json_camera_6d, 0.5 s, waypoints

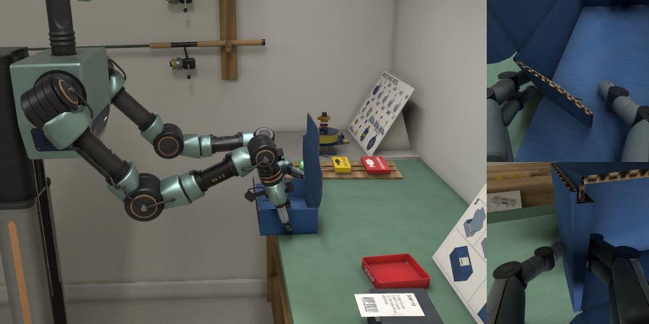R 120 166 1503, 31 82 49, -4 -50 86, 4, tips 0 -12 144, 12 9 143, -12 10 143. L 155 98 1729, 36 72 -59, -93 30 -20, 72, tips 0 45 145, 12 -46 146, -12 -44 147. Base. Camera 664, -2 -95 -31
{"right": {"position": [0.120, 0.166, 1.503], "rotation": [-0.950, 0.286, 0.125, -0.038, -0.502, 0.864], "gripper": 0.004, "thumb": [0.000, -0.012, 0.144], "index": [0.012, 0.009, 0.143], "middle": [-0.012, 0.010, 0.143]}, "left": {"position": [0.155, 0.098, 1.729], "rotation": [-0.034, -0.627, -0.778, -0.930, 0.304, -0.204], "gripper": 0.072, "thumb": [0.000, 0.045, 0.145], "index": [0.012, -0.046, 0.146], "middle": [-0.012, -0.044, 0.147]}, "base": [0.000, 0.000, 0.000]}

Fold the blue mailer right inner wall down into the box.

{"right": {"position": [0.120, 0.172, 1.506], "rotation": [-0.952, 0.279, 0.123, -0.036, -0.502, 0.864], "gripper": 0.013, "thumb": [0.000, -0.017, 0.144], "index": [0.012, 0.013, 0.144], "middle": [-0.012, 0.014, 0.144]}, "left": {"position": [0.156, 0.103, 1.734], "rotation": [-0.037, -0.615, -0.788, -0.929, 0.313, -0.200], "gripper": 0.071, "thumb": [0.000, 0.044, 0.145], "index": [0.012, -0.045, 0.147], "middle": [-0.012, -0.044, 0.147]}, "base": [0.000, 0.000, 0.000]}
